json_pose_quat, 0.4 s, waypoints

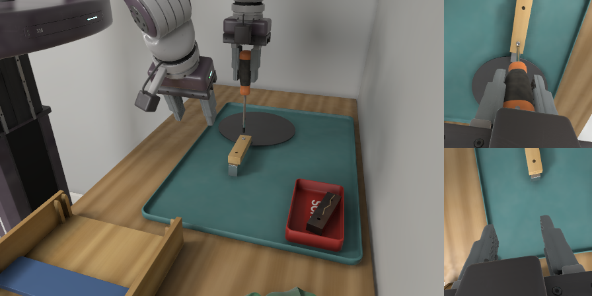R 493 -128 205, -1 48 -88, 100 0 -1, 52. L 536 80 220, 0 0 -100, -100 2 0, 30. Base. Camera 713 -659 456, -26 83 -49, 95 30 0
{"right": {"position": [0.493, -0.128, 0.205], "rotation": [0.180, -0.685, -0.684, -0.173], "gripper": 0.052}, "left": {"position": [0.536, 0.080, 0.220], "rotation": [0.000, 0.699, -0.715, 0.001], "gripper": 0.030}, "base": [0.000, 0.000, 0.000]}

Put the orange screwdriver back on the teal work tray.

{"right": {"gripper": 0.051}, "left": {"position": [0.536, 0.079, 0.227], "gripper": 0.021}}
